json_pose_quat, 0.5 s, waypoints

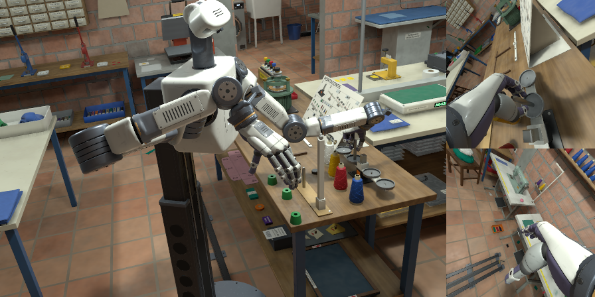R 359 -420 475, 0 -1 -100, 96 -29 0, 96, tips 15 -12 123, 21 106 124, 4 106 125, -13 107 122, -28 104 102. L 530 467 118, 1 0 -100, 72 -70 1, 16, tips 15 -31 124, 24 -62 125, 6 -62 125, -10 -40 66, -22 -39 60. Base. Camera 549 -1262 976, -31 84 -44, 95 30 -10
{"right": {"position": [0.359, -0.420, 0.475], "rotation": [0.002, 0.804, 0.595, -0.002], "gripper": 0.096, "thumb": [0.015, -0.012, 0.123], "index": [0.021, 0.106, 0.124], "middle": [0.004, 0.106, 0.125], "ring": [-0.013, 0.107, 0.122], "little": [-0.028, 0.104, 0.102]}, "left": {"position": [0.530, 0.467, 0.118], "rotation": [0.003, 0.921, 0.390, 0.002], "gripper": 0.016, "thumb": [0.015, -0.031, 0.124], "index": [0.024, -0.062, 0.125], "middle": [0.006, -0.062, 0.125], "ring": [-0.010, -0.040, 0.066], "little": [-0.022, -0.039, 0.060]}, "base": [0.000, 0.000, 0.000]}

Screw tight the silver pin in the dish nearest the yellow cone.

{"left": {"position": [0.530, 0.468, 0.118], "rotation": [0.003, 0.930, 0.367, 0.002], "gripper": 0.007, "thumb": [0.015, -0.035, 0.124], "index": [0.024, -0.055, 0.125], "middle": [0.006, -0.056, 0.125], "ring": [-0.010, -0.041, 0.065], "little": [-0.021, -0.039, 0.060]}}
